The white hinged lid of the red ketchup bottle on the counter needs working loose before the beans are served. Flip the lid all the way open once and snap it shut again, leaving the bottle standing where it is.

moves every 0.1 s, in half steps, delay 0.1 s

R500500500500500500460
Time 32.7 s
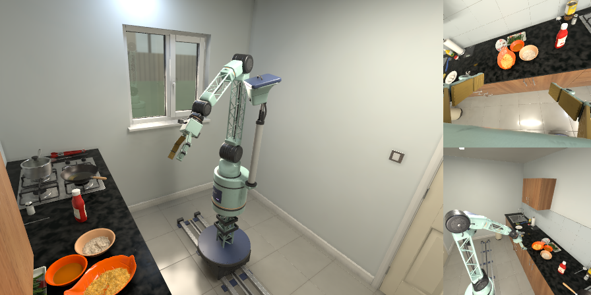C523 R446645542461575447460538583176e538520669

R491504512501504498460
R475508530502512494460
R458512555501520490460
R447514573501524488460
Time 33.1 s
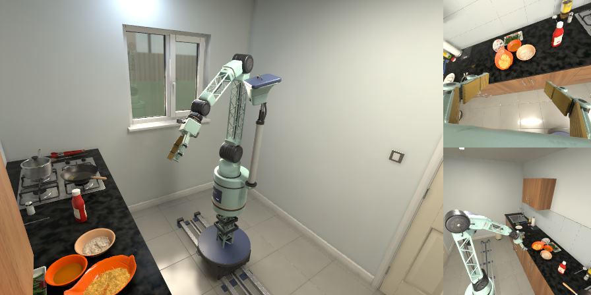C523 R443646546461577449465539585149e538520669

R442516584503528488460
R443518588503530488460
R449518588503530488460
R456516583505528489460
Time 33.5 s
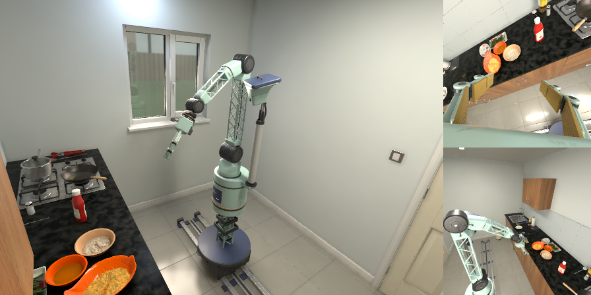C523 R432650562460580456485542590129e539520669

R464512569505524491460
R473510555504520493460
R484508537503514497467
hold
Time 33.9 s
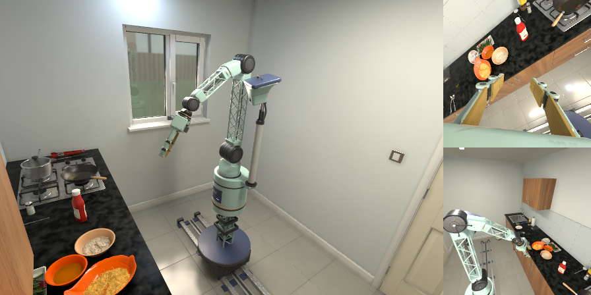C523 R426652575460583462501542591073e540520669

hold
hold
hold
R499498502
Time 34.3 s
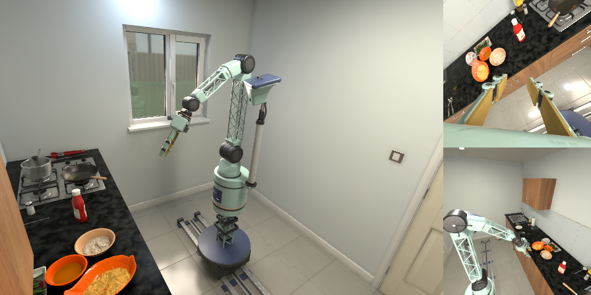C523 R425652576459584464503541591061e540520669

Re505512504
R500498500e511524507
Re514534510
Re515538512
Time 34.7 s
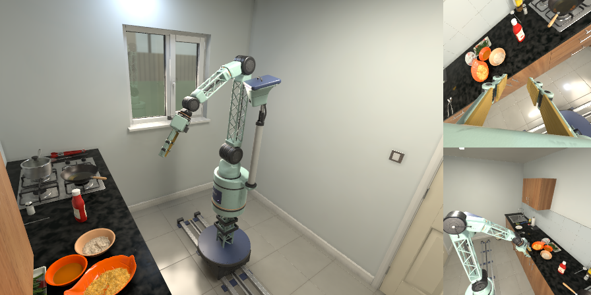C523 R425652576459584464503541591061e541522669

Re515542512
Re515544512
Re515544512
R500500500500500500500e514544510
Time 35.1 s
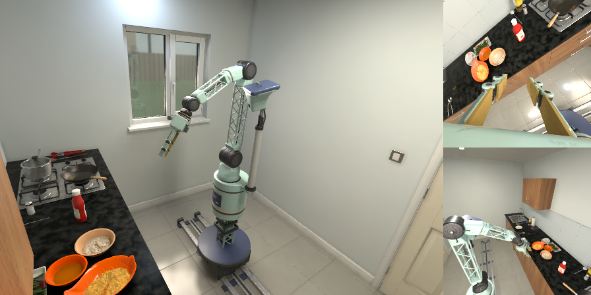C523 R425652576459584464503541591061e545531672

Re512540509
Re509534507
R498500499e507526506
R500504500e503518503
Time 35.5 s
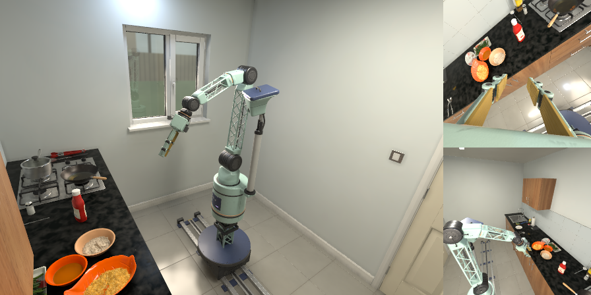C523 R425652576459584464503540591061e547539674

Re502510501
R500500500
hold
hold
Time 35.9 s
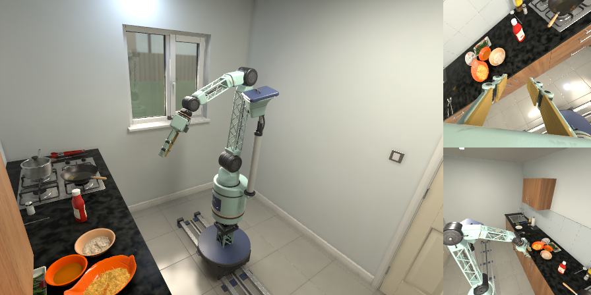C523 R425652576459584464503541591061e548541675

hold
R479504494501504498500
R459506491501506496500
R463508490
R488502499501502498500
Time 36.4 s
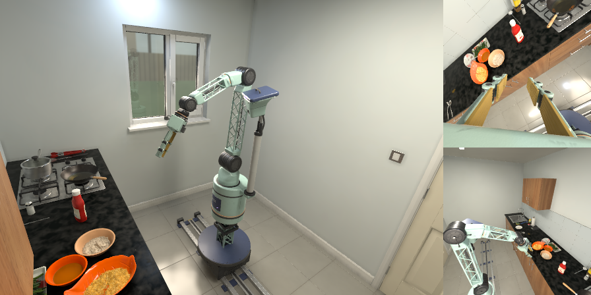C523 R420653575460585465506540591061e544541672

hold
R500500500
hold
hold
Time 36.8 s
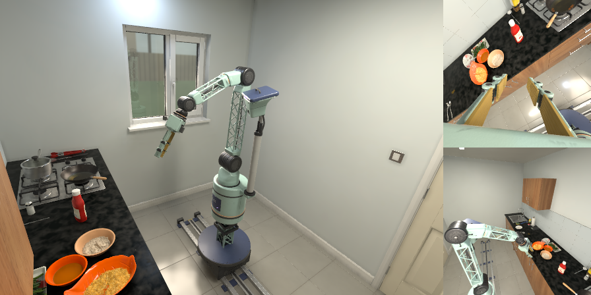C523 R420653575460585466506540591061e543541670

R479502494501502498500
R477502494
R485504494501502498500
hold
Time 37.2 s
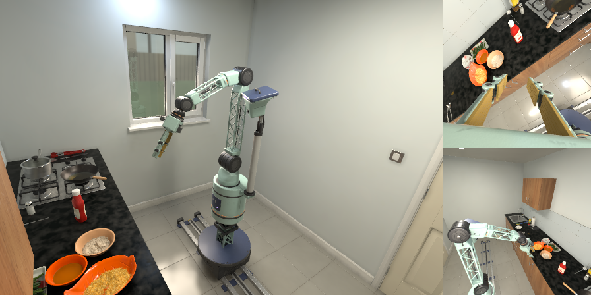C523 R416653574461586466508539592061e540540668

hold
R498502499
hold
hold
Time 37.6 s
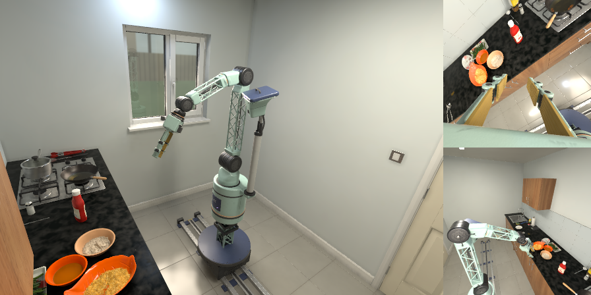C523 R417653574460585466508540591061e540540668

hold
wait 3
R500494500e500490500
R500486500e500482500
R500474500e500472500
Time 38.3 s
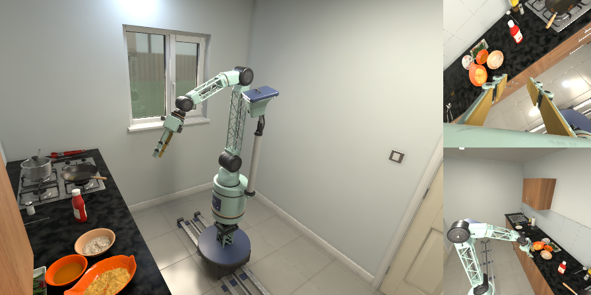C523 R417653574460585466508540591061e540540668

R500468500e500464500
R500458500e502458501
R500450500e503456503
R500446500e505458504
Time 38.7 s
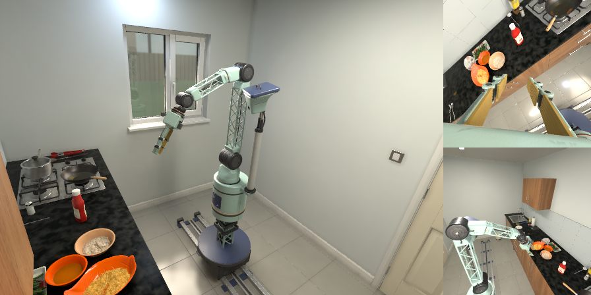C523 R417646574460585466508540591061e540533668

R500454500e502458501
R500456500e502458501
R498460499e500458500
R500458500e502458501
